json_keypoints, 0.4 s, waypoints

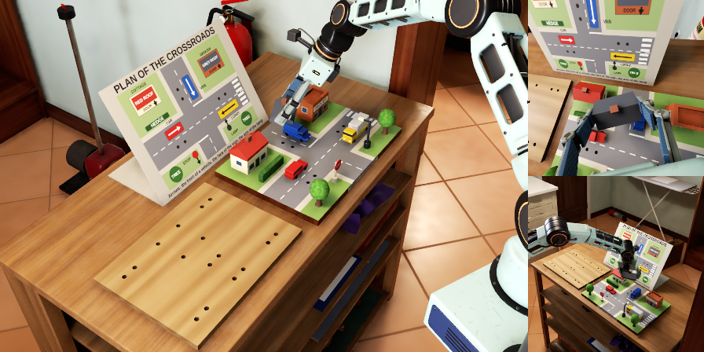R 740 57 144, 31 39 -87, 77 -63 0, 85. Camera -303 675 985, 66 -35 -66, -48 -88 -2
{"arm": {"points": [702.5, 10.3, 247.9, 699.5, 89.9, 144.0, 780.5, 23.6, 143.7]}}

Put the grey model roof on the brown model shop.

{"arm": {"points": [757.2, -80.5, 242.7, 781.0, -8.2, 138.4, 833.9, -87.7, 139.0]}}
